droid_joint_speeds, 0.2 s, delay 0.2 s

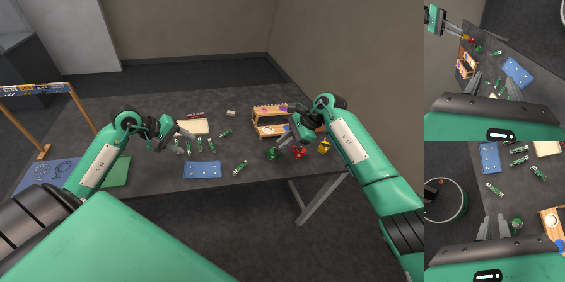R joints 63 2 -51 56 -107 92 -82, 692 65 197, -18 43 -88, 84 54 10, 18. L joints -6 39 21 132 -110 85 -105, 466 344 255, 54 -47 -70, -58 39 -72, 56. Torso joints 732. Camera 125 43 725, 60 35 -72, 50 -86 0

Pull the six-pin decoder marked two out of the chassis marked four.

[0.13, -0.23, -0.10, -0.47, -0.06, 0.02, -0.26, 0.83, 0.64, 0.06, -1.15, -0.28, -0.66, 0.10, -0.64, 0.62, 0.001]
